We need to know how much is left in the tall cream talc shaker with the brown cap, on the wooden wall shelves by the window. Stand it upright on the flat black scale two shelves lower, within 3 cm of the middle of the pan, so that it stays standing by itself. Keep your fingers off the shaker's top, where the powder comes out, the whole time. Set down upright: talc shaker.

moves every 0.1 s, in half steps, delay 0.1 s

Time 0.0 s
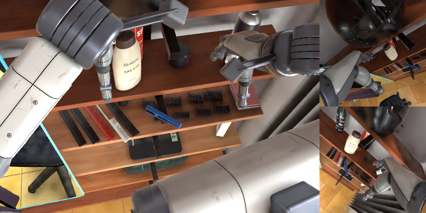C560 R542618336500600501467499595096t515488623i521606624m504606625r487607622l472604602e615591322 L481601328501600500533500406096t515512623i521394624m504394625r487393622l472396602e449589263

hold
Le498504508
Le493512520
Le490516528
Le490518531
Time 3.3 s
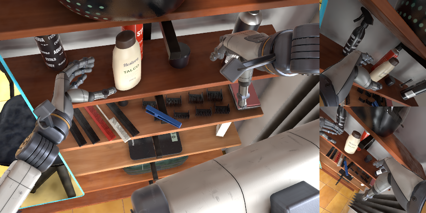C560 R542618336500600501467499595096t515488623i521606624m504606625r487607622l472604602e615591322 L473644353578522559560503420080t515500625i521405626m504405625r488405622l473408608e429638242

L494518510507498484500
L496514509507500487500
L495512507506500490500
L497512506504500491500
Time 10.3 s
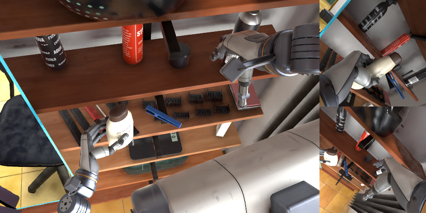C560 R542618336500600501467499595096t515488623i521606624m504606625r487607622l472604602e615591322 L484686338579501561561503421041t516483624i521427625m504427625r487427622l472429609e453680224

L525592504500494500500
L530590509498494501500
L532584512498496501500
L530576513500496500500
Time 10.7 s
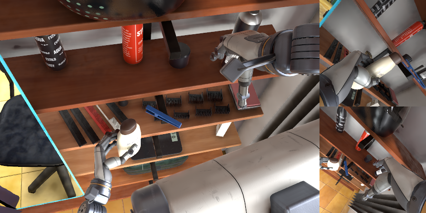C560 R542618336500600501467499595096t515488623i521606624m504606625r487607622l472604602e615591322 L489706339576501565565503424040t516483624i521427625m504427625r487428622l472430609e467692225

L525558509
L517538506498498501500
L509522504498498501500
L503508501
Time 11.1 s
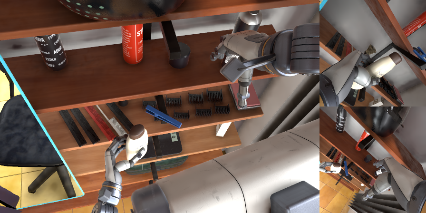C560 R542618336500600501467499595096t515488623i521606624m504606625r487607622l472604602e615591322 L494718341575501566566503425040t516483624i521427625m504427625r487428622l472430609e476698229

hold
hold
hold
R500502500 L500502500
R500510500e500510500 L500510500e506512499
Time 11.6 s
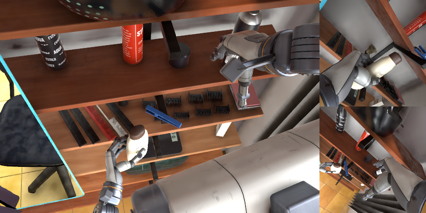C560 R542618336500600501467499595096t515488623i521606624m504606625r487607622l472604602e615591322 L494718341575501566566503425040t516483624i521427625m504427625r487428622l472430609e477698229

R500520500e500522500 L500518500e506524499
R500530500e500532500 L500528500e501532497
R500538500e500538500 L500538500e500538500
R500548500e501542502 L500546500e501542502
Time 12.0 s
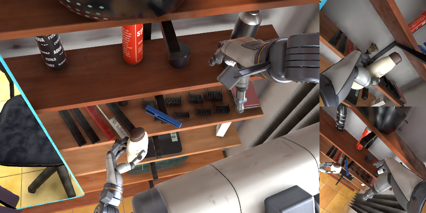C560 R542624336500600501467499595096t515488623i521606624m504606625r487607622l472604602e615598322 L494725341575501566566503425040t516483624i521427625m504427625r487428622l472430609e478705229

R500550500e504544503 L500548500e504542503
R502546499e501542502 L502546499t500479496i499511498m501507498e501542502
R502538499e500540500 L500538500e500540500
R499538498e500540500 L500538500e500540500
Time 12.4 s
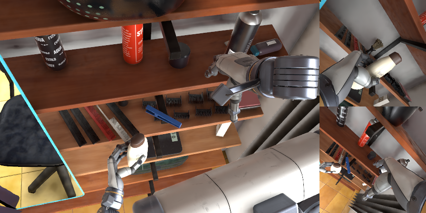C560 R542635336500600501467499595096t515488623i521606624m504606625r487607622l472604602e615607322 L494735341575501566566503425040t515483624i520427625m504427625r487428621l472430609e479714230

R500540500e500540500 L500540500e500540500
R500538500e500540500 L500538500e497538499
R500540500e500540500 L500538500e500540500
R500540500e500540500 L500536500e500540500
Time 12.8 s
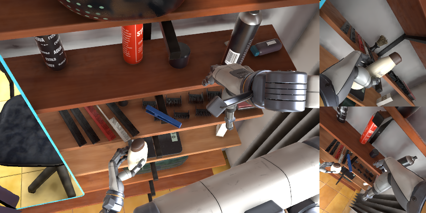C560 R542643336500600501467499595096t515488623i521606624m504606625r487607622l472604602e615616322 L494744341575501566566503425040t515483624i520427625m504427625r487428621l472430609e479723230

R500542500e500540500 L500540500e500540500
R500538500e500540500 L500538500e500540500
R500540500e500540500 L500540500e500540500
R502538499e500540500 L500538500e499540498
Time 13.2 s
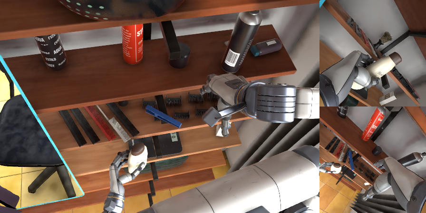C560 R542653336500600501467499595096t515488623i521606624m504606625r487607622l472604602e615625322 L494753341575501566566503425040t515483624i520427625m504427625r487428621l472430609e479732230

R502538499e500540500 L502538499e499540498
R500540500e499540498 L502540499e499540498
R500542500e500540500 L500542500e500540500
R499540498e500540500 L500540500e500540500
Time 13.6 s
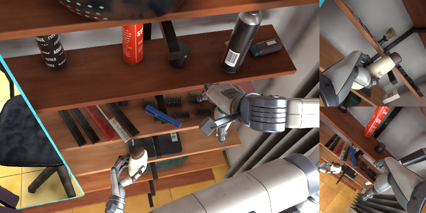C560 R542660336500600501467499595096t515488623i521606624m504606625r487607622l472604602e615631322 L494761341575501566566503425040t515483624i520427625m504427625r487428621l472430609e479738230

R500540500e500540500 L500538500e499540498
R500538500e500540500 L500536500e499540498
R500542500e500542500 L500540500e500542500
R500538500e499540498 L500536500e499540498
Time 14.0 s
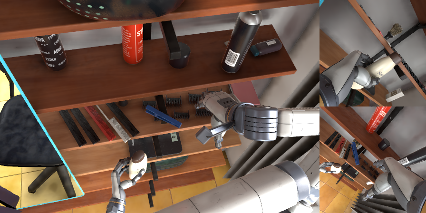C560 R542670336500600501467499595096t515488623i521606624m504606625r487607622l472604602e615643322 L494771341575501566566503425040t515483624i520427625m504427625r487428621l472430609e479749230

R500532500e498538497 L500532500e495540496
R500520500e496528497 L500520500e495530496
R500510500e497514499 L500510500e499514498
Le500502500
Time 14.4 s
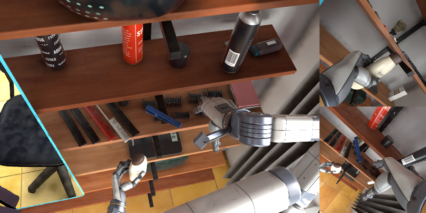C560 R542675336500600501467499595096t515488623i521606624m504606625r487607622l472604602e615648322 L494775341575501566566503425040t515483624i520427625m504427625r487428621l472430609e478755229

hold
hold
L501502502
L502506512
L506512527500498500500
